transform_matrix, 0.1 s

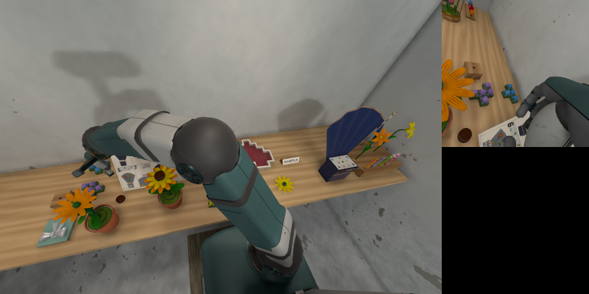R 424 524 287, -7 7 -100, 69 72 0, 19, tips 17 23 107, 17 71 107, 6 43 74. Base. Head -12 49. Camera 17 158 797, 65 -13 -75, -20 -98 0
matrix: -0.718 0.692 -0.066 0.424 0.689 0.721 0.070 0.524 0.096 0.005 -0.995 0.287; gripper: 0.019; thumb: 0.017 0.023 0.107; index: 0.017 0.071 0.107; middle: 0.006 0.043 0.074
base: 0.000 0.000 0.000
head: -0.201 0.849

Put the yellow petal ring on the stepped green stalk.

matrix: -0.663 0.747 -0.054 0.456 0.744 0.665 0.064 0.473 0.084 0.002 -0.996 0.283; thumb: 0.018 0.023 0.107; middle: 0.006 0.043 0.073
